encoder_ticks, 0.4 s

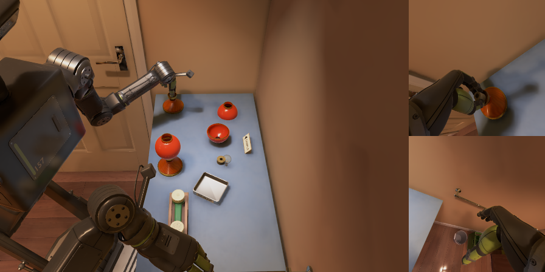R joints 77 41 -58 115 -125 99 -120, 498 -155 388, 0 0 -100, 100 0 0, 96, tips 15 -12 123, 21 106 124, 4 106 125, -13 107 122, -28 104 102. L joints -13 19 54 102 -10 -89 56, 157 653 96, -1 1 -100, 31 -95 -1, 14, tips 16 -31 125, 24 -61 126, 7 -61 125, -10 -40 66, -22 -39 59. Torso joints 436. Base. Camera 609 -373 1054, -18 63 -75, 96 29 1
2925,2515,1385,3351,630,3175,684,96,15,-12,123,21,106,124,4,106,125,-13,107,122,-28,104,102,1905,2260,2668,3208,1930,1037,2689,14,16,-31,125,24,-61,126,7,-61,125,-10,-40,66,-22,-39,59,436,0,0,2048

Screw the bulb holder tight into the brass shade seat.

2925,2514,1384,3349,629,3175,684,96,15,-12,123,21,106,124,4,106,125,-13,107,122,-28,104,102,1693,2290,2703,3220,2313,1308,2309,0,17,-58,114,22,-46,121,6,-49,120,-10,-40,61,-20,-39,55,436,0,0,2048
